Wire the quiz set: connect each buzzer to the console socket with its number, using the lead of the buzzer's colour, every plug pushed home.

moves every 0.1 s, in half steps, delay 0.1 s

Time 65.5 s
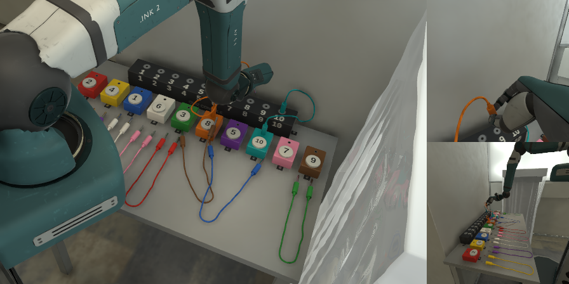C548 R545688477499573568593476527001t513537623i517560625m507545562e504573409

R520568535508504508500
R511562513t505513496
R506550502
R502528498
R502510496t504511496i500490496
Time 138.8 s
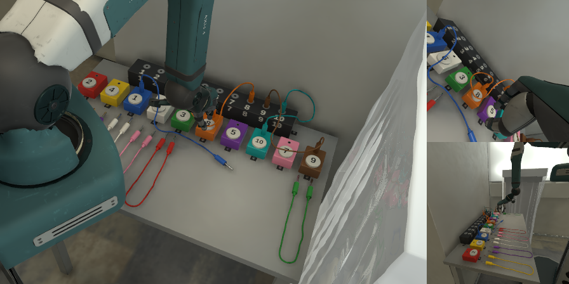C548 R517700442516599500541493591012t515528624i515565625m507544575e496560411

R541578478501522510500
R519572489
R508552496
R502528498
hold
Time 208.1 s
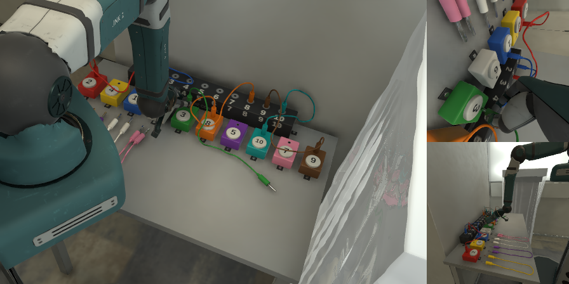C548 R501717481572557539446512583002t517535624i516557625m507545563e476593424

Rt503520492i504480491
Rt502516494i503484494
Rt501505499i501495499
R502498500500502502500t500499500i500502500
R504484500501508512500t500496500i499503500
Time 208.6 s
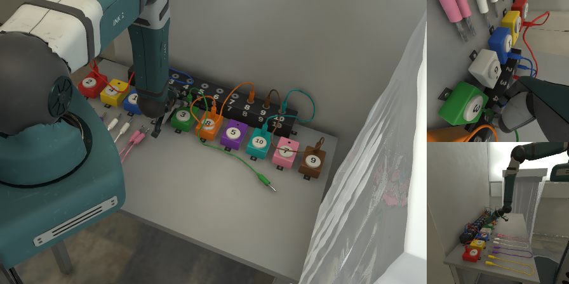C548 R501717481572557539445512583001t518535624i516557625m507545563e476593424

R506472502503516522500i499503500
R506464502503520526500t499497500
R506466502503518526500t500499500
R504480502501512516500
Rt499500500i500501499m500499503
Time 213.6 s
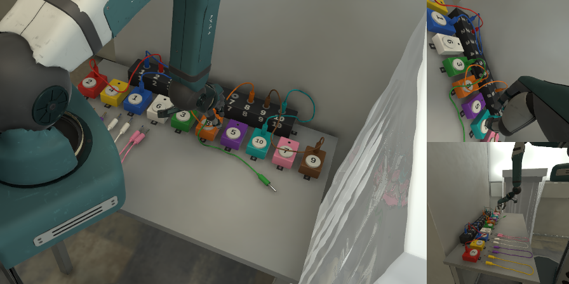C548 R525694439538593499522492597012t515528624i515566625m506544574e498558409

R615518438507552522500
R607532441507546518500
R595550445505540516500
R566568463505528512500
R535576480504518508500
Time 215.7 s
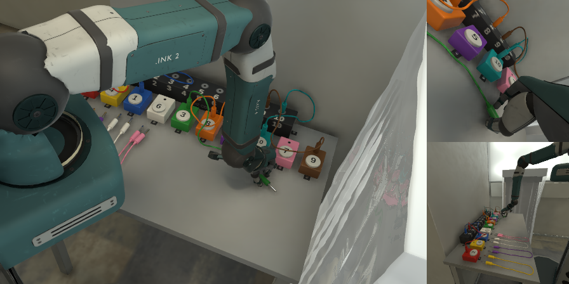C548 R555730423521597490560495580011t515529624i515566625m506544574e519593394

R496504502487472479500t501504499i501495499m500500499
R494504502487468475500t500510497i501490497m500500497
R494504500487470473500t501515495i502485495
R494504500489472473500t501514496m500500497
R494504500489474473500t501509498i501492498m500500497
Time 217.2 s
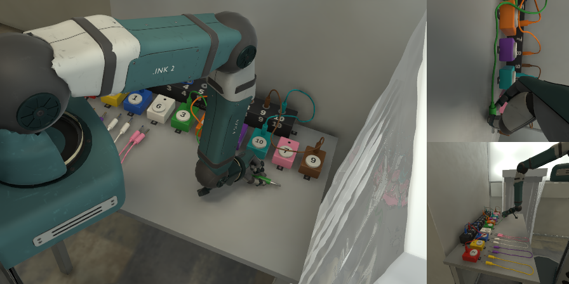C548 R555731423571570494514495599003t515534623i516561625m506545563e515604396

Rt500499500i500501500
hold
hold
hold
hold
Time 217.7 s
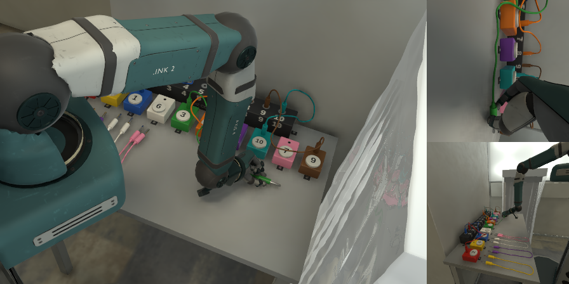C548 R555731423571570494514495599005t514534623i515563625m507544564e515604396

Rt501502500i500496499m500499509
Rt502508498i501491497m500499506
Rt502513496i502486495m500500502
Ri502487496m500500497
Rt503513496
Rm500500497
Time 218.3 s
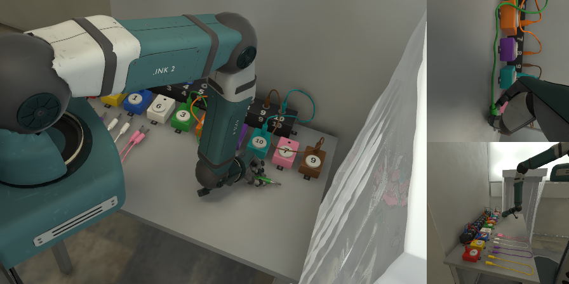C548 R555731423571570493514495599002t514535623i516560624m507543568e515604396

Rt503514496m500500497
Rm500500497
hold
R500490502m500501498
R500468502
R500440502504502502500
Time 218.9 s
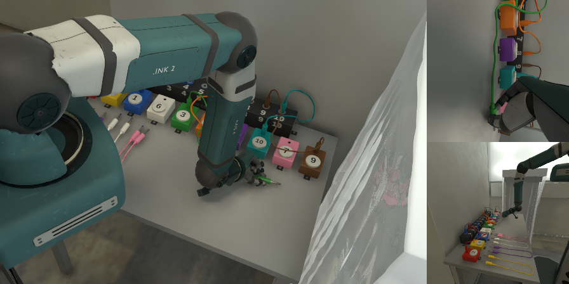C548 R555730423571571493514495599002t514536623i516560624m507543564e515604396

R498418502508506506500
R486406509515510511500
R469400522521510517500
R446410537525508521500
R424436550527504523500
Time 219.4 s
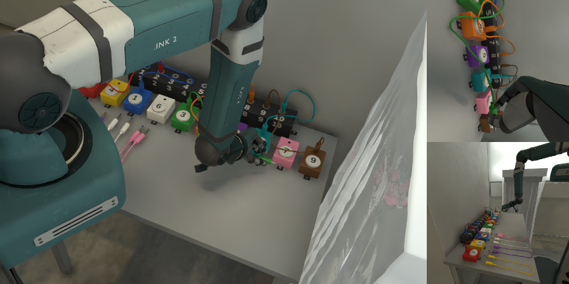C548 R551709425564577497521486597002t514536624i516560624m507544563e515582399

R411456559529502527500
R405470561530504531500
R403474563532504534500
R403474565532504536500
R403476565530504539500
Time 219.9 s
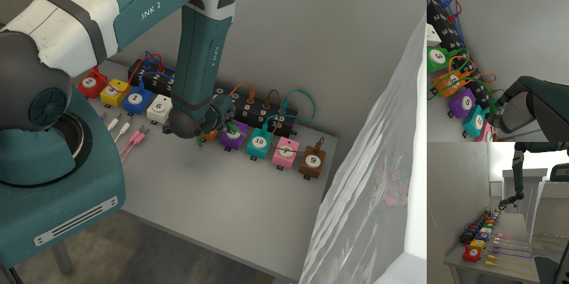C548 R527697441542589518531467589002t514536624i516560624m507544563e503570409

R403476565528504541500
R405476565526504543500
R403478565526504543500
R403478567524504545500
R407480571520504545500
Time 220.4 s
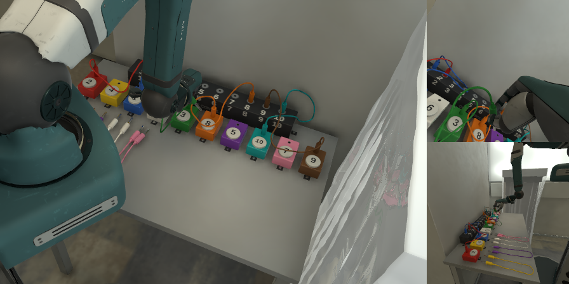C548 R500690459509591540549461578002t514536624i516560624m507544563e486566418

R424482582518506543500
R447484599516510541500
R480490611514514539500
R514496613514518537500
R535508608512520533500
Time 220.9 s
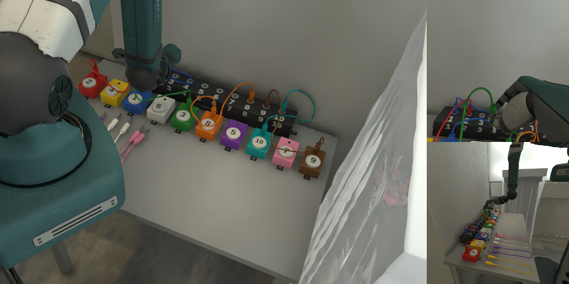C548 R482686483478581554569473568002t514536624i516560624m507544563e474565423

R545524604509520528500
R542542584509514520500
R533560556507510512500
R521566529
R514558509500502500500
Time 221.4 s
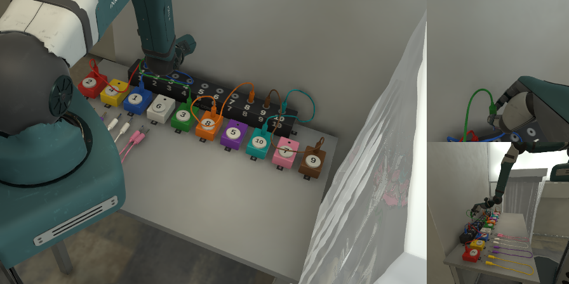C548 R490694509469570565582486555002t514536624i516560624m507544563e475582425

R510540499
R506518496
hold
hold
hold
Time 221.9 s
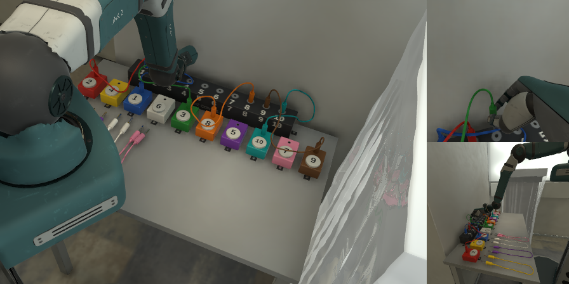C548 R491703510469570565583486554002t514536624i516560624m507544563e476592425

hold
hold
hold
hold
hold
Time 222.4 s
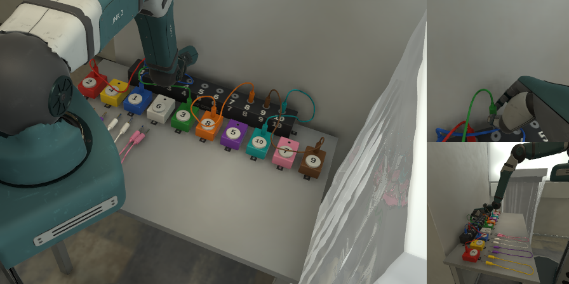C548 R492703510469570565583486554002t514536624i516560624m507544563e476592424

hold
hold
hold
hold
hold
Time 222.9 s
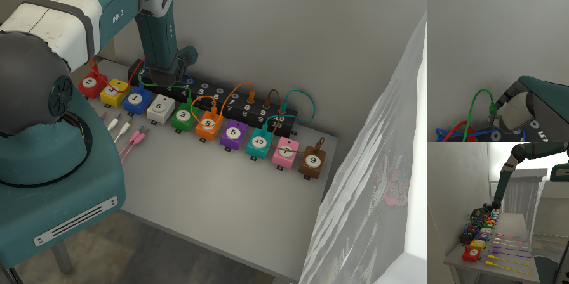C548 R492703510469570565583486554002t514536624i516560624m507544563e476592424

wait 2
R504504492502502504500
R503508482502504506500
R501506472502504504500
R496502464
R494500462
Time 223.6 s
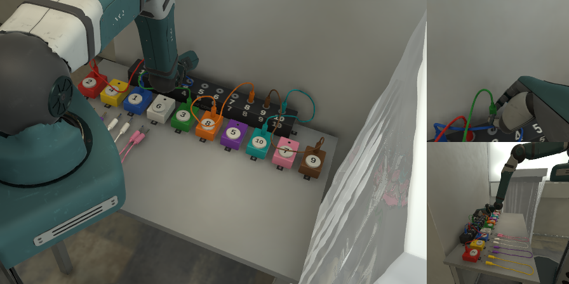C548 R492704505469568567584487552002t514536624i516560624m507544563e476592424

R492502464
R493500474
hold
R501498510
R501498528
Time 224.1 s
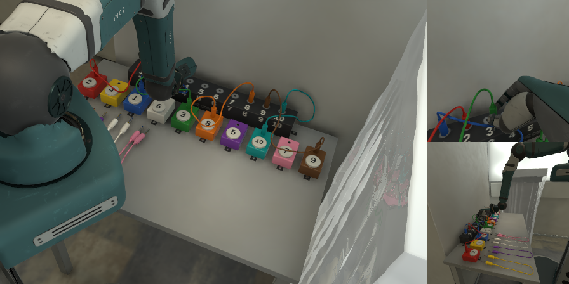C548 R491704499469568567585487552002t514536624i516560624m507544563e477589424

R504498542500498500500
R506496546
R506496532t502514495m500501499
R503498516
R502498506
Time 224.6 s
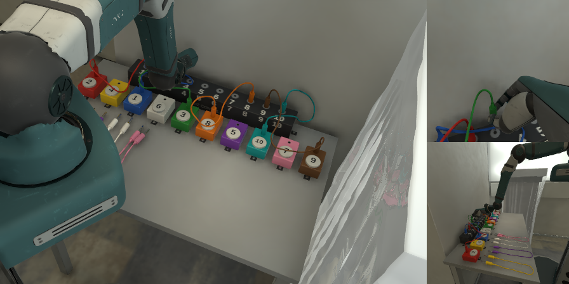C548 R492703509469568566584487553002t514536623i516560624m507545563e476592424

hold
hold
hold
R500502504490498499500
R500506506482496499500
R500508506488496499500
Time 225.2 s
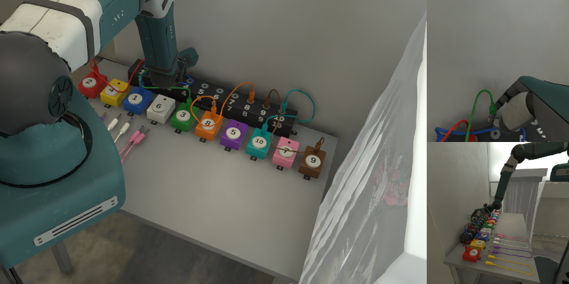C548 R492703509468570564584488554002t514536623i516560624m507545562e476592424

R500510500
R500512498
R500512498
R500508500
hold
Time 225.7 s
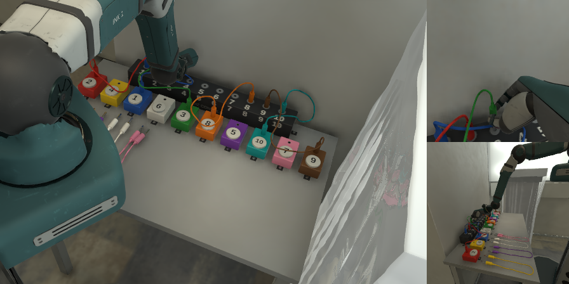C548 R492706510468573560583491555002t514536623i516560624m507545562e476593424

hold
hold
R500500498504500500500t502517493i502486495
R500502496508502500500t503521491i503482493
R500508492512502499500t503522491i503481493
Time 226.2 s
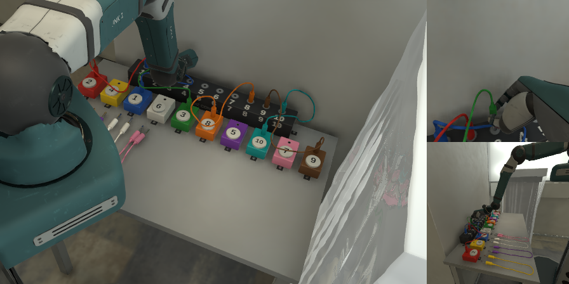C548 R492707510468572561583489555002t514536623i516560624m507545562e476594424

R501514490514504501500t503522491i504480493
R502514494510502501500t503521492i504478491
R500514498
R500510500502500500500
hold
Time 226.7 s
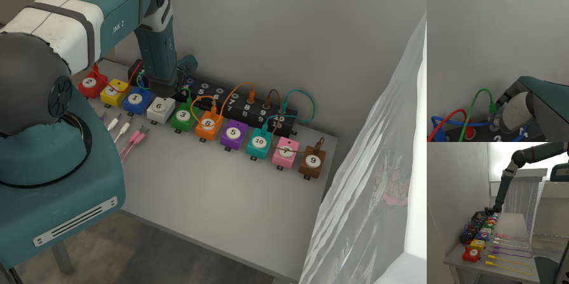C548 R492709509469567568584485553001t515536623i516560625m507545562e476599424

hold
hold
hold
Rt502515494i502484494m500500502
Rt501503499i501495499m500499507
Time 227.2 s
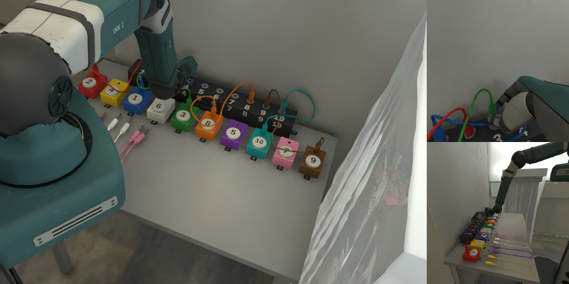C548 R492710508469567568584485552002t515536623i516560625m507545562e476600423

Rt501495501i500502501m499499507
Rt500494501i499503501m499499509
Rt500494501i499503500
Rt499497501m500499504
R500498500t500499500m500500502
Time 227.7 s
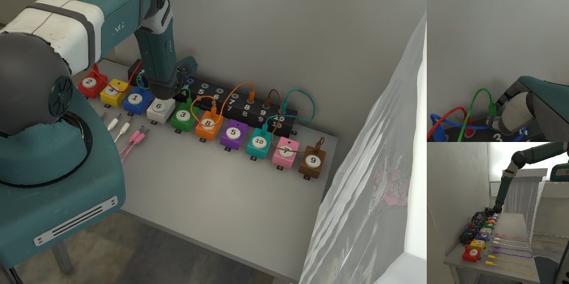C548 R492710508469567568584486553009t515530624i515563625m506543573e476600423

R500496500498500500500
R500488500494502506500
R502478502489504511500
R502474502485506513500
R502476502485506513500
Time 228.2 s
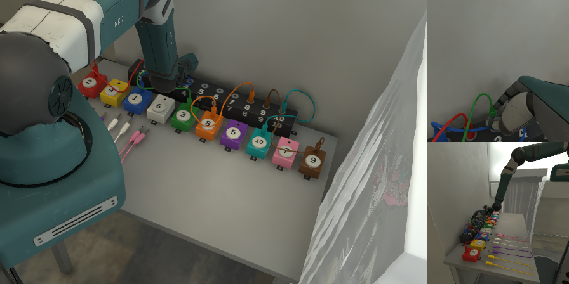C548 R492707509467569564585493552009t515530624i515564625m506543574e476596424

R502484502490504508500
hold
hold
hold
Rt500505500i500495500
hold
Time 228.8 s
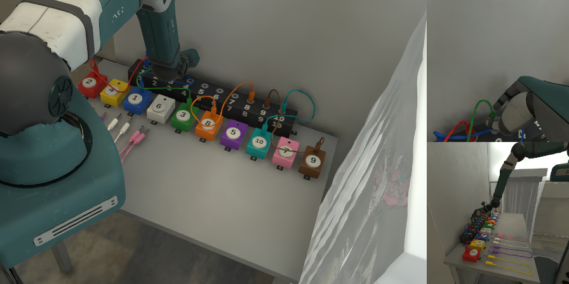C548 R492704509465571561587500550009t515530624i515564625m506543574e476590424

Rt500505500i501495500
Rt500505500i501495500
Rt500504500i501495500
Rt500504500i500495500
Rt500501500i500497500
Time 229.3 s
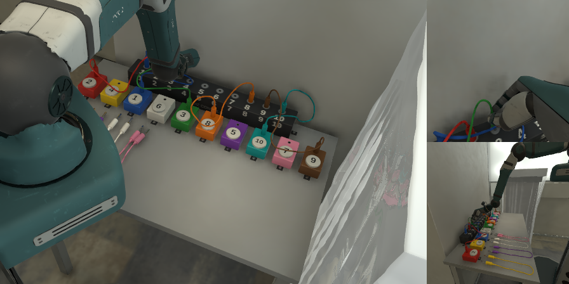C548 R492704509465571561587500550000t515537625i516556626m506543574e476590424

Rt500505498i500495498m500500499
Rt501510496i502490496m500500497
Rt501514495i502488495
Rt501514495i502487495m500500497
Rm500500497
R500504500m500500497
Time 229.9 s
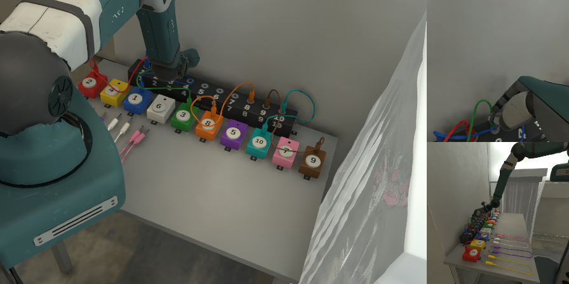C548 R492704509465571561587500550000t515538624i516554625m506544571e476590424

R498510502m500500497
R498518500t501513496m500500497
R498526498
R498530498m500500497
R498536498
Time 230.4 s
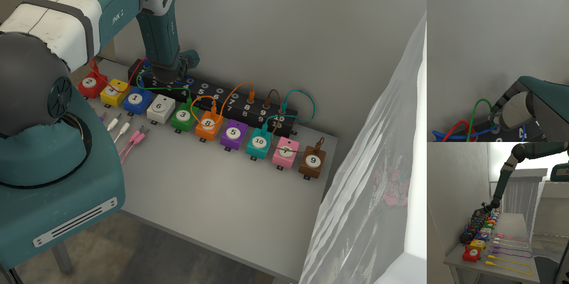C548 R492705509465570562587499550000t516538624i516554625m506544567e476592424

R498538498m500500497
R498538498
hold
Rm500501499
hold
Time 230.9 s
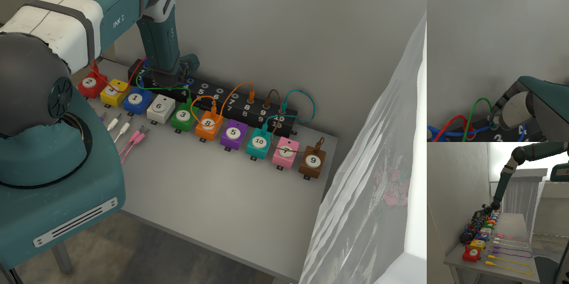C548 R492709509465570562587499550000t517538624i516554625m506544564e476595424

hold
R498508500t499511496i502490496
R498502500t499502498i501499499m500499505
R498502500t498492500i499509500m500499509
R498500498t499488500i499513500m500499506
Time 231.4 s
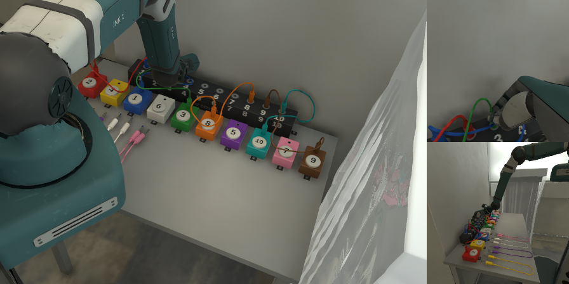C548 R492708509465571561587500550000t516538624i517555625m506545564e476594424

R505486486t499487500i498513500m500500503
R513468471500504500500t500493500i499508500m500500502
R514452453500504500500i500502500
R507442440498502496500m500500502
R493438430493488480500m500500502
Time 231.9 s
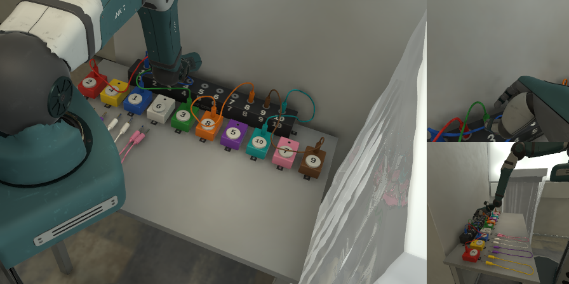C548 R494702503466571562588500548016t515526624i515568625m506544572e478585424

R474442427488474465500t500501500m500500502
R461456434488466459500
R451474442486462457500
R446490453486460457500
R442500459488458457500
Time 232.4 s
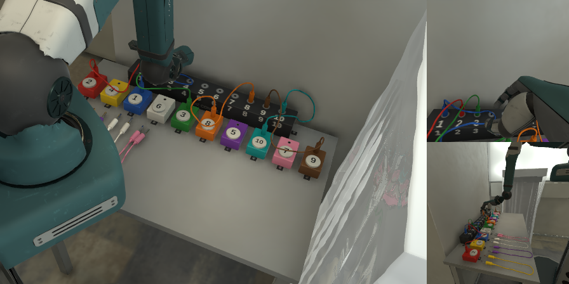C548 R488690484478585548572481567015t515526624i516568625m506543574e477566422

R440508465488458455500
R440512467490458454500
R442514469490458456500
R442514467490456454500
R442514467492456454500
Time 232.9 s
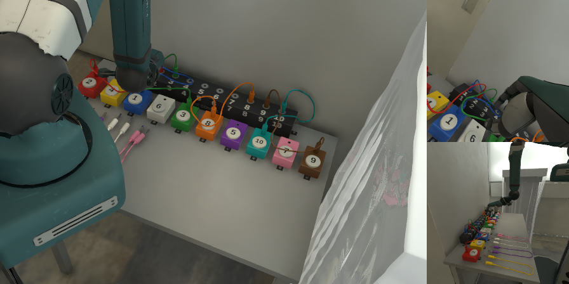C548 R475692473500594535529467590015t515526624i516568625m506543574e469564424

R444514467494456456500
R442516465496456454500
R442518463496454454500
R442524461498454454500
R442532463498454454500
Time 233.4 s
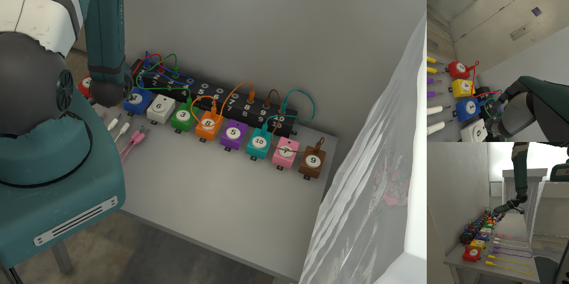C548 R461696464527590535476471592015t515526624i516568625m506543574e458568426

R448550467500454454500
R459566472502458456500
R473578479502466462500
R488580491500476470500
R494568496501486484500
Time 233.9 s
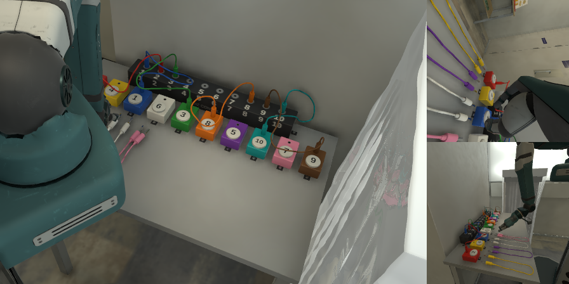C548 R450710456545574550434490574015t515526624i516568625m506544574e447585428

R496550498500496496500
R498526498
hold
hold
R513508513500504500500t500499500i500501500
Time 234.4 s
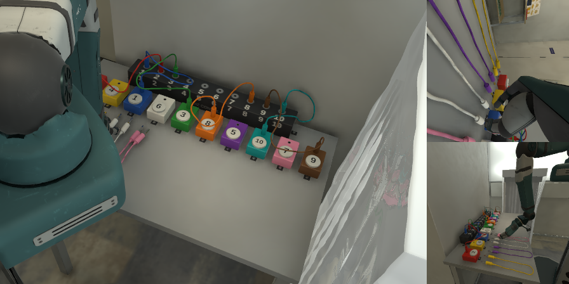C548 R450721456547570553429495570015t515526624i516568625m506544574e446596427

R525520525500506500500t500503500i500497500
R529530527500508500500t500501500i500499500
R525536525500506502500t500505499i500496499
R515536515500504500500t500499500i500501500
R504530506500502500500t500504499i500496499m500500499
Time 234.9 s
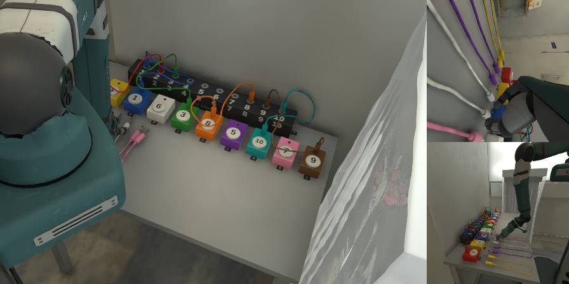C548 R455727461550571550433495574012t516528624i516566625m506544574e451601427

R500516500t501507498i501492498m500500497
Rt501510498i501490498
R500502500t502507499i501494499m500500497
Rt501493502i499507502m500500502
Ri498507502m500500504
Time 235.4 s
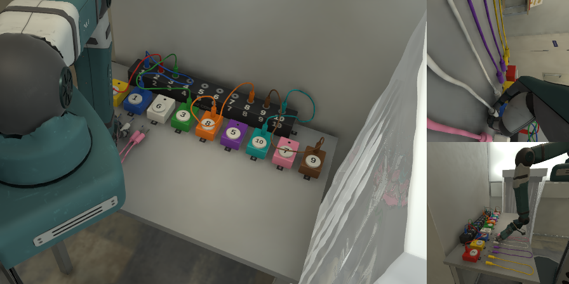C548 R456731462550571550433495574004t514533623i516561624m507544571e451605426

Rt501500500i499499500m500500503
Rt502510498i501488497m500500498
Rt503515496i503483495
Rt503514496i502487496m500500497
Ri502488496m500500497
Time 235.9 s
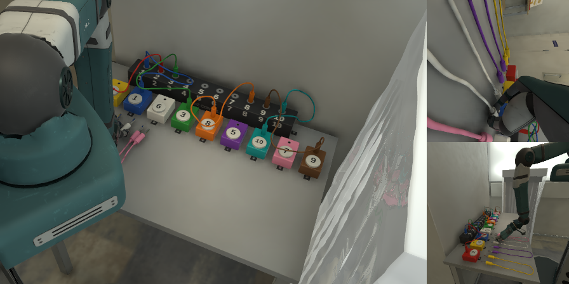C548 R456731462550571550433495574003t514534623i516560624m507543572e451605426

Rm500500497
Rt503513496m500500497
Rm500500497
Rm500500497
hold
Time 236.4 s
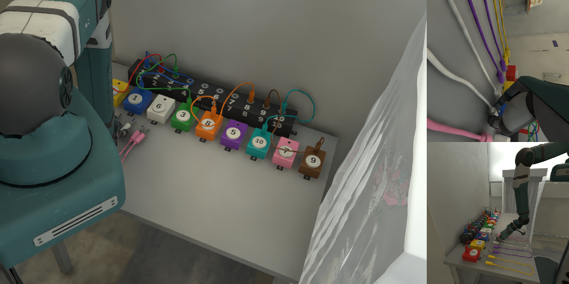C548 R456731462550571550433495574003t514534623i516560624m507544567e451605426

Ri502488496m500500497
R493498486500498500500
R486496467500496500500
R482482453500496500500t502510497i501489496m500501499
R479464447500494500500t501505499i501494498
